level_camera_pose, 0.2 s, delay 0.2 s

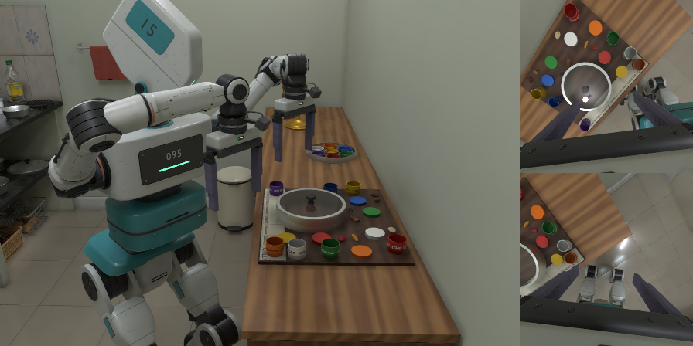R -64 467 994, 0 100 1, -70 0 -71, 128. L 97 463 1293, 0 100 1, -70 0 -71, 128. Base. Camera 1491, 0 38 92, 100 1 0
R484617498500600501430500429128 L524616573500600501430500429128 B500500500

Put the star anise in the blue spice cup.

R484617499500600500430500429128 L524616574500600500430500429128 B498500502
